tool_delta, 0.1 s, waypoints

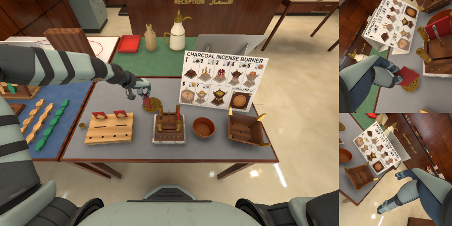R 472 237 179, 0 100 0, 0 0 100, 81, tips 13 -11 103, 20 89 104, 5 90 105, -9 34 55. L -114 475 425, 0 100 0, -72 0 -70, 1, tips 12 -31 104, 19 -44 105, 7 -45 104, -8 -36 47. Base. Head 0 55. Camera 655, 0 82 57, 100 0 0

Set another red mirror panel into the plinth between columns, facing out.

R500500500500500500500t500500500i500500500m500500500r500500501 L550448502501501441499t502482493i499511495m498509495r500501501 B500499500 E499500
